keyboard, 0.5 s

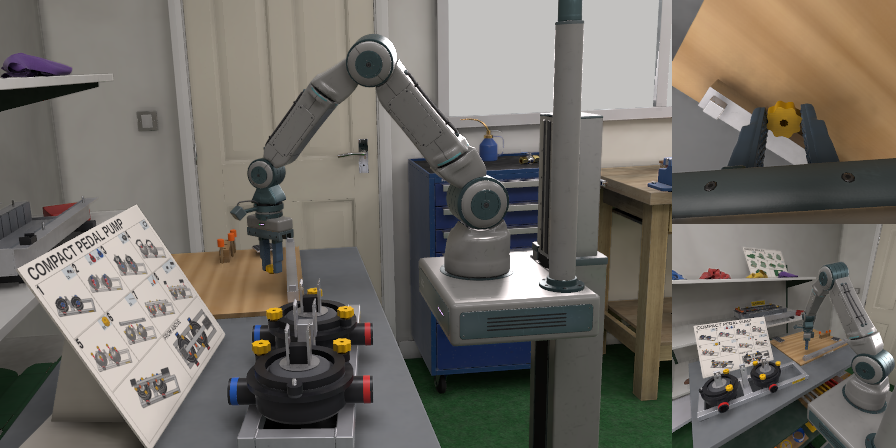R -170 458 1590, -1 100 0, -74 0 67, 28. Base. Camera 1399, -1 22 98, 100 4 0

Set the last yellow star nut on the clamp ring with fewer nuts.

> d14 r51 s104 q24 x28
